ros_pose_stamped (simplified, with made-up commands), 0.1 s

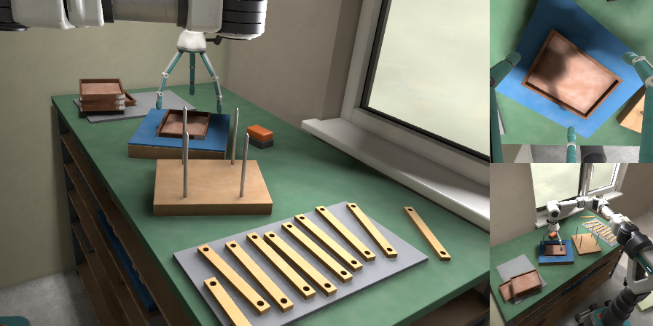R 406 -528 915, 0 0 -100, -100 8 0, 175, tips 0 -94 200, 81 47 200, -81 47 200. Base. Camera -731 -482 1290, 88 -17 -44, -15 -99 8
pose: {position: {x: 0.4056, y: -0.5283, z: 0.9155}, orientation: {x: -0.677, y: 0.736, z: 0.000, w: 0.001}}
gripper: {position: 0.1749}
thumb: {thumb_x: 0.0000, thumb_y: -0.0944, thumb_z: 0.1998}
index: {index_x: 0.0813, index_y: 0.0475, index_z: 0.2000}
middle: {middle_x: -0.0815, middle_y: 0.0470, middle_z: 0.1997}
base: {forward: 0.0000, left: 0.0000, turn_left: 0.000}

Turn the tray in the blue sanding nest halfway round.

pose: {position: {x: 0.4085, y: -0.5194, z: 0.9188}, orientation: {x: -0.647, y: 0.762, z: 0.001, w: 0.000}}
index: {index_x: 0.0812, index_y: 0.0475, index_z: 0.2001}
middle: {middle_x: -0.0814, middle_y: 0.0468, middle_z: 0.1998}
base: {forward: 0.0001, left: 0.0001, turn_left: 0.000}
